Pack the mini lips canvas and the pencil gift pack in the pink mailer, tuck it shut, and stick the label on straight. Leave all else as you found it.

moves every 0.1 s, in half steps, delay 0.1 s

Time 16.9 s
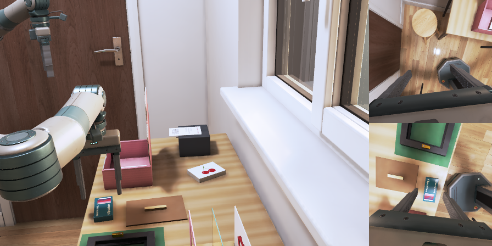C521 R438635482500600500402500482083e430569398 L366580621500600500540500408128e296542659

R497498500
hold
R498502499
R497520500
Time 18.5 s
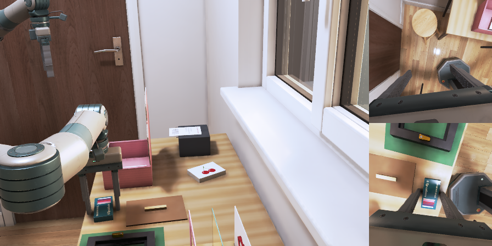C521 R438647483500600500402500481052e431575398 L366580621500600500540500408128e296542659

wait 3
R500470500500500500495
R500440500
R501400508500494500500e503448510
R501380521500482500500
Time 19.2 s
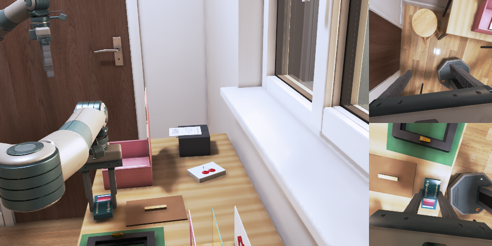C521 R438643483500600500402500481049e431574398 L366580621500600500540500408128e296542659

R505388549500462503500
R509412577500442503500
R511438600500430503500
R511454610502424501500
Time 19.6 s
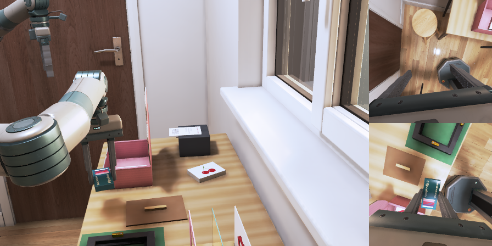C521 R439625490499600500407499464049e433564405 L366580621500600500540500408128e296542659

R511466617503424500500
R511478620504424498500e528488618
R513490624504424498500
R515498628504424498500
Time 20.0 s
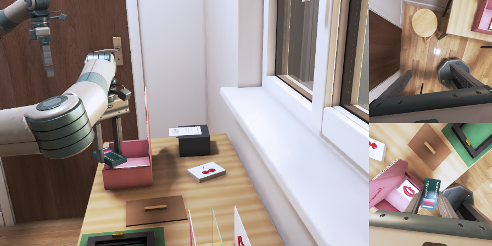C521 R441619510498600500432499427049e439561425 L366580622500600500540500408128e296542659

R518508630504424498500
R521514633502424497500
R525522628502428497500
R524524620501432496500
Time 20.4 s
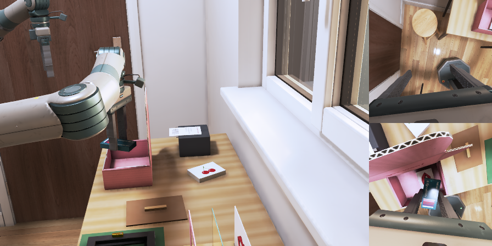C521 R444620532498600500471500404049e442562447 L366580622500600500540500408128e296542659

R522522596501446496500
R516516568501462496500
R510508536502480497500
R505504514501490498500
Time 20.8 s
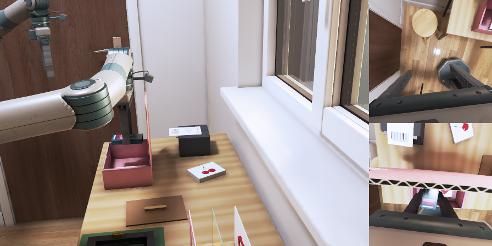C521 R448623550499600499505500400049e441565466 L366580622500600500540500408128e296542659

hold
hold
R500498497
hold
hold
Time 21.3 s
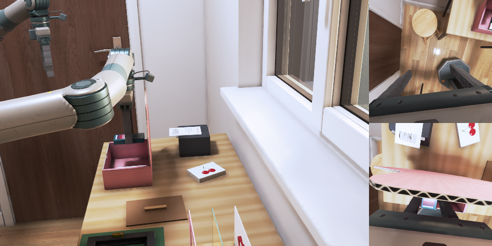C521 R449624552500600500510500400049e441565468 L366580622500600500540500408128e296542659

hold
R501496496
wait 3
R500526497
R500552497
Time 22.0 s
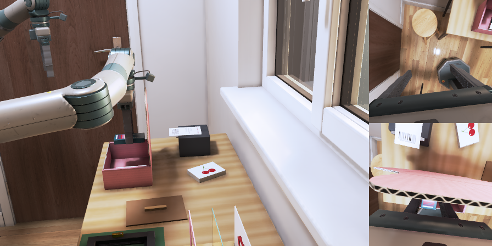C521 R449624552500600500509500400049e441565468 L366580622500600500540500408128e296542659

R498576496
R500578497
R498574499
R498568499
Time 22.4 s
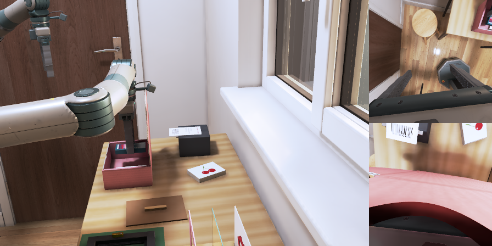C521 R449634552500600500509500400049e441571467 L366580622500600500540500408128e296542659

R498554499e500528503
R500538497e500518500
R500520497
R498508496500500500510
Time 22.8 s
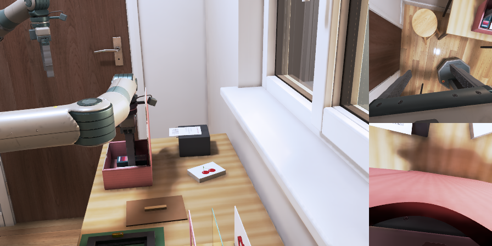C521 R449645552500600500509500400049e441576467 L366580622500600500540500408128e296542659

R498500499500500500509
R498498499
hold
hold
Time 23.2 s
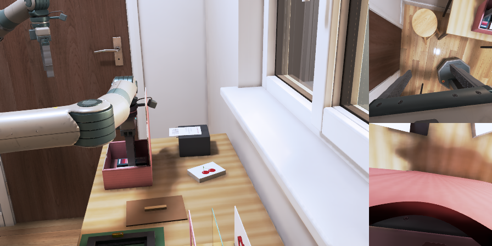C521 R449646552500600500509500400058e441577467 L366580622500600500540500408128e296542659

hold
R500468497 L525502487498514499493
R498434496500502500500 L555508474496532499481
R497390490500506500500 L595516459491554498500
R494366478500514500496 L622522450490568497487
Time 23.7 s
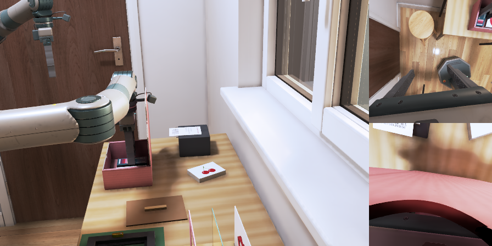C521 R449640552500600500509500400058e441575467 L371581619500600498530498405109e299542659

R483368444502534501500 L640526444488578493500
R474384409502558501496 L645526440487580490488e630512466
R472400380503574502500 L645526440489582489500e627514459
R478406372502582504496 L645524440487582487488
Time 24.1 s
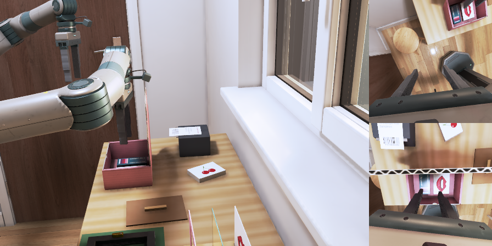C521 R446619542500600501487501401050e442563459 L394585611500600490485490402084e319543655

R489408373500584503500 L645526440488582486500
R503412378499584504496e484450394 L646528441488580483487
R519420391498584503500e479452406 L646528441489580481500
R536426401498584503495 L645526443487580480488
